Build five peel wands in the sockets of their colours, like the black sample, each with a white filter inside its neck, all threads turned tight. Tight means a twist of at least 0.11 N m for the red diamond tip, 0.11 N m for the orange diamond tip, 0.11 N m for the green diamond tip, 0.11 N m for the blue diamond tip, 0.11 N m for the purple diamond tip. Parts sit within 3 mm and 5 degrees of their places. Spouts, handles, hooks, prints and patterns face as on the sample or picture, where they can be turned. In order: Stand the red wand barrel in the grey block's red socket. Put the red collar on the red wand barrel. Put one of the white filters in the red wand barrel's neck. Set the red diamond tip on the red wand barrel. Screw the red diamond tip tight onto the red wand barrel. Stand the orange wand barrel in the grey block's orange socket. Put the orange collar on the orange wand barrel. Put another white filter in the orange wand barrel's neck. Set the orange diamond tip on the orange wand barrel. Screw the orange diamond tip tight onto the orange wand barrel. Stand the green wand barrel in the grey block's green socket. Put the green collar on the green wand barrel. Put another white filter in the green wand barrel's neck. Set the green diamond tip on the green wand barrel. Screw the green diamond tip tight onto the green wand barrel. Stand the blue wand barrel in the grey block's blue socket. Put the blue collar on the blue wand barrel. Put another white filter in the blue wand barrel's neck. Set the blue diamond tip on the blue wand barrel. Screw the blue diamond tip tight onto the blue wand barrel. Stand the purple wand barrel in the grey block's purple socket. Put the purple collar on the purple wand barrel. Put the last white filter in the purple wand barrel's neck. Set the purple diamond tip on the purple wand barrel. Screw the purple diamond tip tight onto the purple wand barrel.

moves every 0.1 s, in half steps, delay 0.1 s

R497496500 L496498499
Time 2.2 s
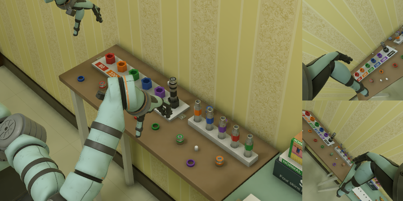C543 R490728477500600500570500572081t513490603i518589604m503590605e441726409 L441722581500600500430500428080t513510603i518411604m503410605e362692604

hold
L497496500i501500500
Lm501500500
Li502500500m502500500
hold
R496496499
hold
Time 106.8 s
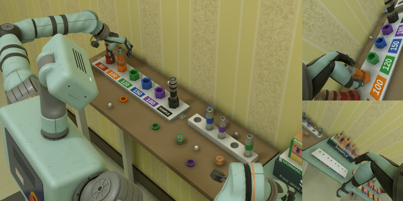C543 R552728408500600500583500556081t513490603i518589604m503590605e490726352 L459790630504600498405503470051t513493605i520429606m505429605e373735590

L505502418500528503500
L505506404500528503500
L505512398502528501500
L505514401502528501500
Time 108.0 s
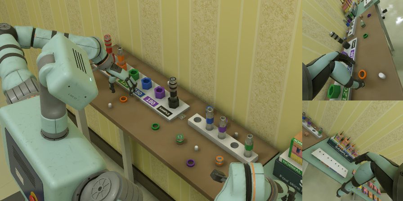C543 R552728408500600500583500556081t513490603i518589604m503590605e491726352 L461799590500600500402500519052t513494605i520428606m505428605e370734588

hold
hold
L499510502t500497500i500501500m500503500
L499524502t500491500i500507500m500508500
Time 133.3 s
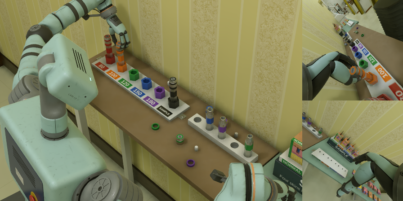C543 R552728408500600500583500556081t513490603i518589604m503590605e490726351 L459779632500600500425501567020t513479604i521446605m505447605e397741596

L497498498500496500500t500499500i500500501m500501500
L496498499500492500500t500501500i500499500m500499500
L496498499500484500500t500502500i500498500m500498500
L497498498500464500500t500502500i500498500m500498500
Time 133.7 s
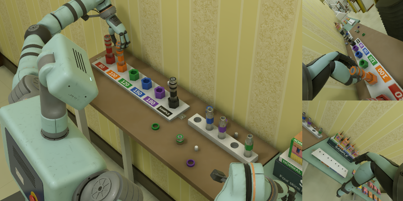C543 R552728408500600500583500556081t513490603i518589604m503590605e490726351 L459779632500600500423501564022t512480605i521445606m505446605e395741595

L498498499500444500500t500503500i500497500m500497500
L496496499500426500500t500503500i500496500m500496500e431464485
L496496499500412500500
L498498499500406500500
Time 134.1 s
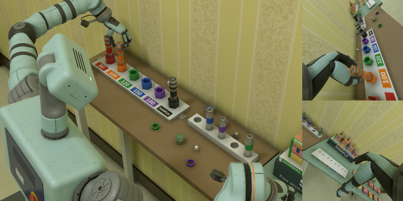C543 R552728408500600500583500556081t513490603i518589604m503590605e490726351 L459779632500600500404500529028t512482604i521442605m505442605e383737593

L500496497501406498500i500499500m500498500
L500496497501406498500t501500500i500499500m500498500
L500496497501406498500i499499500
L500496497501406498500
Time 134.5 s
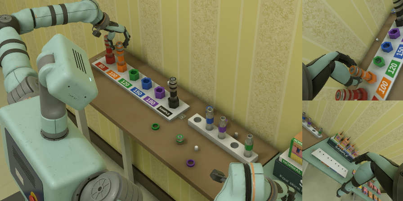C543 R552728407500600500583500556081t513490603i518589604m503590605e491726352 L459779632499600500412499452032t512484604i521439605m505439605e374726589

L500496500501406498500
L499496502500404500500
L499496502500404500500
L499498502502404501500
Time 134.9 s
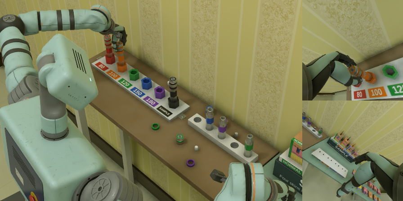C543 R552728408500600500583500556081t513490603i518589604m503590605e491726352 L459779632500600499465499406032t513484604i520439605m505439605e377727590

L498498499502408501500
L500496497502426501500
L498496499502446501500
L498498499500470500500
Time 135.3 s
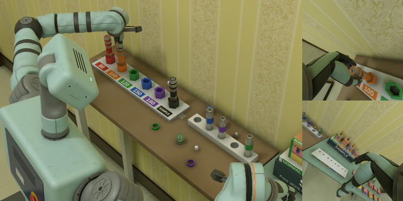C543 R552728408500600500583500556081t513490603i518589604m503590605e490726352 L459779632501600500525500403032t513484604i520439605m505439605e389732594

hold
L496496499499498502500
hold
L498498499
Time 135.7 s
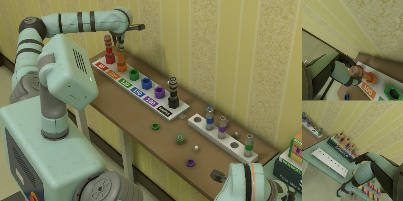C543 R552728407500600500583500556081t513490603i518589604m503590605e490726351 L459778632500600500533500406032t513484604i520439605m505439605e393733595

hold
hold
L498498499500502500500t500494500i500505500m500505500
L498498499500506500500t500489500i500510500m500510500
L498496499500510500500t500496500i500502500m500502500
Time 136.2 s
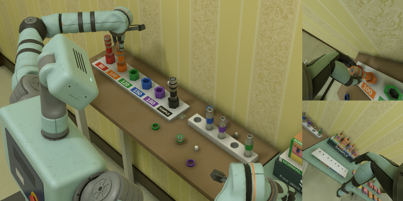C543 R552728408500600500583500556081t513490603i518589604m503590605e490726352 L459779632500600500533500406030t513483604i520440605m505439605e393733595

L497496500501514498500i500501500m500501500
L497498500501530498500t500497499i500502499m500501499
L498498499500550500500t500492498i500505499m500504499
L497498498498574499500t501488497i499506498m500506498
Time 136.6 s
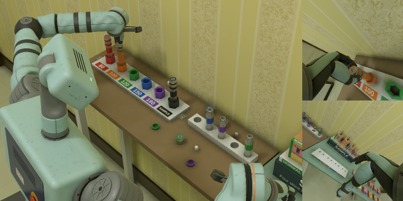C543 R552728408500600500583500556081t513490603i518589604m503590605e490726352 L459779632500600501519501402023t513479605i520444605m505443605e389733594

L496498499498596499500t500489497
L496498499500604500500i499505499
L498498499500606500500
L498496499498606499500
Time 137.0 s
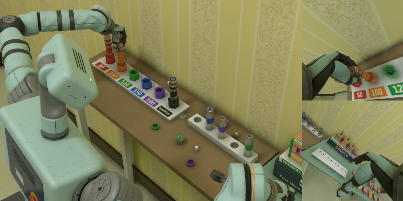C543 R552728407500600500583500556081t513490603i518589604m503590605e490726352 L459779632499600500455500411020t513477604i520445605m505444605e377728590

L499496502500606497500
L499496502500606497500e510518507
L499496502498606499500
L500496500498606499500
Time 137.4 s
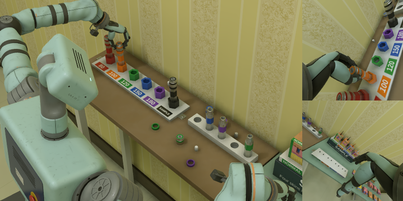C543 R552728408500600500583500556081t513490603i518589604m503590605e491726352 L459779632499600500402499479020t513477604i520444605m505444605e374727589

L500496497497606498500
L500496497498606499500
L500496497500602500500
L500496497500584500500
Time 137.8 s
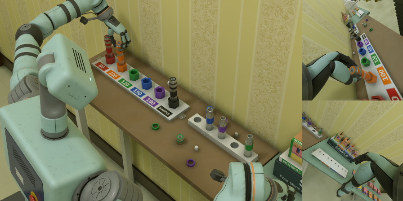C543 R552728408500600500583500556081t513490603i518589604m503590605e490726352 L459779632500600500417500555020t513477604i520445605m505444605e388739595

L500496497500562500500
L498496496502534501500
hold
hold
